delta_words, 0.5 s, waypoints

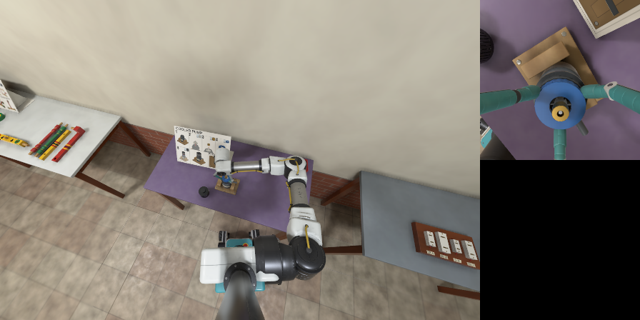R -95 1074 447, 0 100 0, 98 0 22, 52, tips 0 -32 199, 28 17 199, -28 16 199. Base. Camera 1215, 0 88 48, 100 0 0

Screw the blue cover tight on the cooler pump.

R right 1 up 1 away 1 ccw 8 open 3t500499500i501500500m499500500 B500500500
